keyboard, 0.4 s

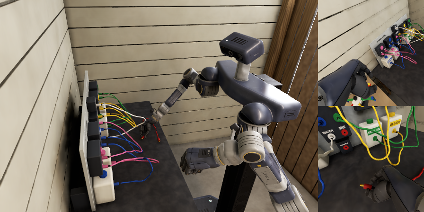R -85 965 1227, -16 75 -64, -84 23 49, 4, tips 16 34 124, 16 60 126, 7 45 63, -10 42 56, -22 42 51. L 120 573 552, -17 96 21, 96 22 -20, 12, tips 15 -28 124, 16 -66 125, 6 -44 75, -10 -40 66, -21 -39 59. Base. Camera 1014, 1 51 86, 100 -2 0

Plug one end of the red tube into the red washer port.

R> a9 r1 s15 k4 e9 l5 x4 L> x1
